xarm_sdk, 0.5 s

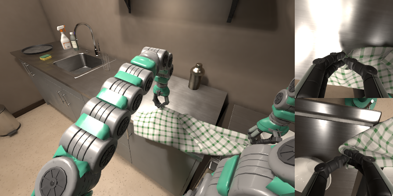R 192 -604 64, 0 0 -100, 68 74 0, 0, tips 0 1 143, 12 8 147, -12 13 143. L 573 -296 58, 2 -2 -100, -74 -67 -1, 0, tips 0 7 144, 12 -4 144, -12 -4 146. Camera 31 -28 593, 74 -25 -63, -32 -95 0
right.set_servo_cartesian([192.1, -604.4, 64.4, 179.9, 0.1, 137.4])
right.set_gripper_position(0)
right.move_thumb(0.0, 1.0, 142.7)
right.move_index(11.5, 8.3, 146.6)
right.move_middle(-11.5, 13.3, 143.3)
left.set_servo_cartesian([572.6, -295.8, 57.6, -179.7, -1.7, -48.1])
left.set_gripper_position(0)
left.move_thumb(0.0, 7.5, 144.2)
left.move_index(11.5, -4.0, 143.9)
left.move_middle(-11.5, -3.8, 146.2)

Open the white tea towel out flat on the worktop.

right.set_servo_cartesian([207.6, -537.2, 157.0, 180.7, 2.7, 150.9])
right.move_thumb(0.0, 32.8, 115.7)
right.move_index(11.5, -25.5, 126.1)
right.move_middle(-11.5, -8.7, 132.2)
left.set_servo_cartesian([589.6, -233.0, 152.3, -177.2, -8.0, -50.1])
left.move_thumb(0.0, -28.7, 115.7)
left.move_index(11.5, 21.1, 128.1)
left.move_middle(-11.5, 27.8, 125.1)
